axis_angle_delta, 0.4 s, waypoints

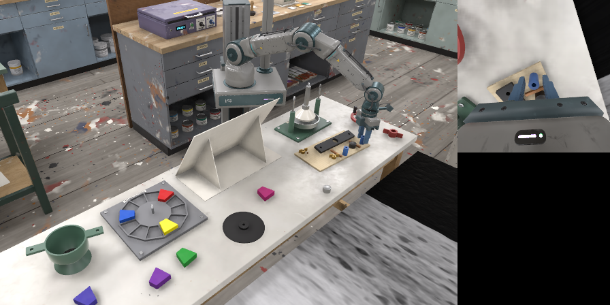R 481 501 37, 0 0 -100, 99 16 0, 36. Base. Camera 1821 -207 952, -81 7 -58, 9 100 0

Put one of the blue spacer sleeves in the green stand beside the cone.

position: 0.0 0.0 -0.2; rotation: -0.36 -0.93 -0.03 0.7; gripper: 0.0
base: 0.1 0.0 0.0
